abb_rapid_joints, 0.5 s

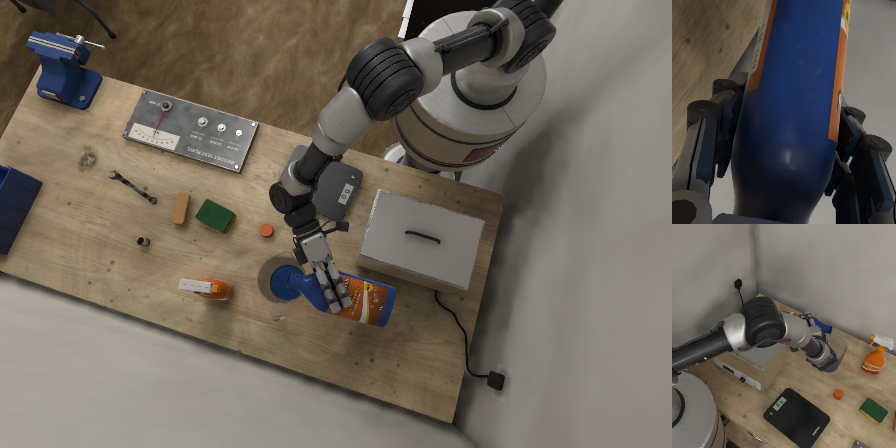R joints 84 64 82 85 68 -56, 324 -555 188, 93 -5 -37, 37 2 93, 59. Torso joints 230. Camera 350 -570 1108, -19 10 -98, 46 89 0
MoveAbsJ [84.3,64.3,82.2,84.7,67.5,-56.1], vmax, fine, tool0;
g_MoveTo 59.0;
Set_torso [230.2];

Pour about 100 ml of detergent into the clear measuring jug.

MoveAbsJ [83.2,59.7,87.0,84.6,59.5,-63.9], vmax, fine, tool0;
g_MoveTo 49.8;
